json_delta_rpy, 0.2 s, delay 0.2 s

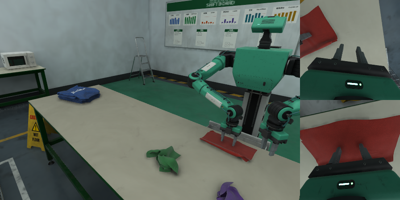R 573 30 821, -1 -1 -100, -1 100 -1, 59. L 677 239 930, -1 -1 -100, 60 80 -1, 42. Base. Camera 1563 296 1459, -67 -64 -37, -69 72 0

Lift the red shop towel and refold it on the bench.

{"right": {"position": {"x": 0.0, "y": 0.7, "z": -3.3}}}
